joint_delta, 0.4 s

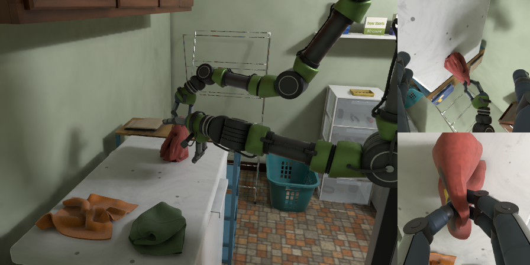R joints 19 22 73 26 -51 145, 684 -380 1021, 17 2 -98, -98 -13 -17, 0, tips 0 -9 147, 12 4 147, -12 3 148. L joints -14 -7 102 72 -15 128, 586 5 1101, 57 -56 -60, 68 -9 72, 126, tips 0 75 146, 12 -74 146, -12 -74 146. Torso joints 828. Base. Camera 356 942 1496, 17 -92 -36, -98 -19 2

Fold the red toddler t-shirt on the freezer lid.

R533385566599583404501t500517492i500487493m500487494 L500500499500500500500t500500500i500500500m500500500 B500500500
